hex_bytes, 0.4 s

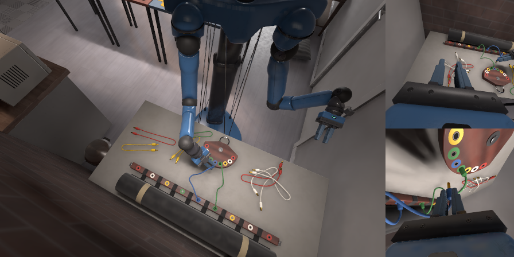R 92 978 235, 61 72 -33, 67 -25 70, 14. L 596 774 310, -39 42 -82, -90 0 43, 27. Base. Camera 1080, -1 90 43, 100 1 0

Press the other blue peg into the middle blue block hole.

9129898757D37B935EFEC800800800800800800B76800800800
